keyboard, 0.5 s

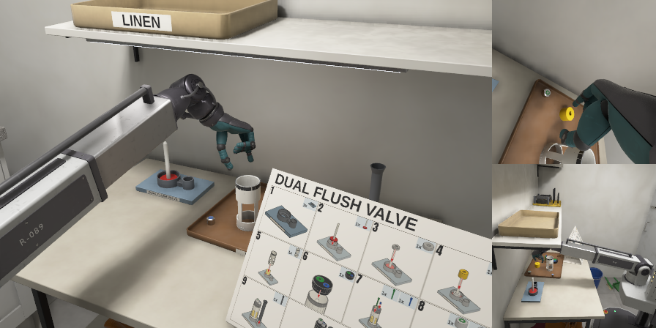R -23 528 1083, 20 95 -26, 79 0 61, 29, tips 15 15 122, 15 81 123, 6 36 87, -9 31 78, -18 32 70. Base. Camera 661, -1 44 90, 100 1 0

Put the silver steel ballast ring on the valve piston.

> d106 f15 s43 k3 e4 l2
